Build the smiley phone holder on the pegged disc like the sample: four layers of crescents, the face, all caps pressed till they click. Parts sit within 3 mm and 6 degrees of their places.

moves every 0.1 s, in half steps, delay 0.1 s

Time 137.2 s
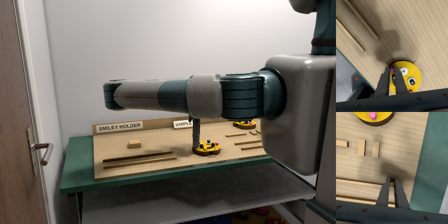C516 R637624565500600500596500527013e717536546 L529618525499600501525500597013e458550479

hold
R499498498500500500500
R501496497 L502492496
R499476498 L501472497
R495452496 L499450498
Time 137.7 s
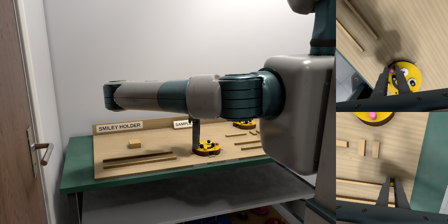C516 R637624565500600500596500527013e717536546 L529619525499600500525500597020e458550479

R474432488 L490434499
R448428473500502500500 L474432499
R409446455500504500500 L439448504
R378470438499506498500 L401472507499500498540
R357488430499506498500e361484568 L366490511499500498540
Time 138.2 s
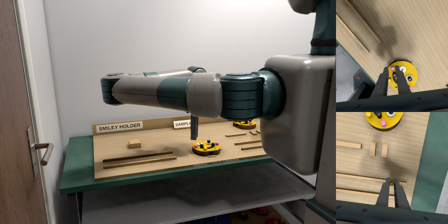C516 R630613562500600500597500526013e713531549 L525608525499600501525500597020e455544477

R349496426500506500500 L346498512499500498540e449494409
R345498423501506502500 L335498514500500500531e455494410
R347498422501506502500 L332498513e461492416
R347500422499506503500 L334498512e469496425
R348500424498506501500 L340500513e477498444
